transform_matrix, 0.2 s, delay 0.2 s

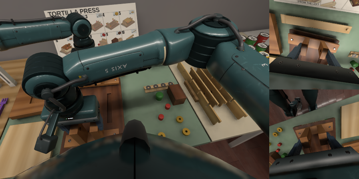R 259 141 138, 0 0 -100, -14 99 0, 76. L 515 176 100, 0 1 -100, 14 -99 -1, 76. Base. Head 0 51. Camera 106 0 501, 63 0 -78, 0 -100 0
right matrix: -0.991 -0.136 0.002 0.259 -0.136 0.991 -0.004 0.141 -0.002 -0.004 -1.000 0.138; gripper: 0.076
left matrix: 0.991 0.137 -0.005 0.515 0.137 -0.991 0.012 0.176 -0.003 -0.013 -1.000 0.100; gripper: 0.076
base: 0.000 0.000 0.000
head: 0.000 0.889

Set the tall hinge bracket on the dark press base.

right matrix: -0.991 -0.136 0.002 0.259 -0.136 0.991 -0.003 0.141 -0.001 -0.003 -1.000 0.125; gripper: 0.066
left matrix: 0.990 0.138 -0.004 0.515 0.138 -0.990 0.013 0.175 -0.002 -0.013 -1.000 0.088; gripper: 0.066
